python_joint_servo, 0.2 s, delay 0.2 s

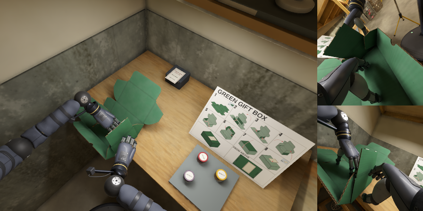R joints 31 24 -79 114 -27 -68 88, 464 44 911, 44 30 -85, 88 7 48, 57, tips 15 11 124, 21 83 126, 4 83 125, -13 83 122, -28 85 109. L joints 34 28 -30 77 75 -86 -87, 533 175 866, 14 -5 -99, 24 97 -2, 90, tips 15 6 124, 21 -99 125, 4 -99 125, -12 -99 122, -28 -99 105. Torso joints 773. Base. Camera 242 -206 1714, 53 20 -83, 40 -92 3
right.servo_j([0.547, 0.416, -1.381, 1.983, -0.477, -1.193, 1.540])
right.gripper.move(0.057)
right.move_thumb(0.015, 0.011, 0.124)
right.move_index(0.021, 0.083, 0.126)
right.move_middle(0.004, 0.083, 0.125)
right.move_ring(-0.013, 0.083, 0.122)
right.move_little(-0.028, 0.085, 0.109)
left.servo_j([0.592, 0.490, -0.518, 1.344, 1.317, -1.494, -1.517])
left.gripper.move(0.090)
left.move_thumb(0.015, 0.006, 0.124)
left.move_index(0.021, -0.099, 0.125)
left.move_middle(0.004, -0.099, 0.125)
left.move_ring(-0.012, -0.099, 0.122)
left.move_little(-0.028, -0.099, 0.105)
torso.move(0.773)
base.move(0.000, 0.000, 0.000)

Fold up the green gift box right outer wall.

right.servo_j([0.322, 0.433, -1.325, 2.018, -0.761, -1.411, 1.862])
right.gripper.move(0.059)
right.move_index(0.022, 0.086, 0.126)
right.move_ring(-0.013, 0.084, 0.122)
left.servo_j([0.590, 0.483, -0.520, 1.314, 1.323, -1.490, -1.543])
left.gripper.move(0.075)
left.move_thumb(0.015, 0.000, 0.126)
left.move_index(0.021, -0.097, 0.126)
left.move_ring(-0.012, -0.100, 0.122)
left.move_little(-0.028, -0.099, 0.106)
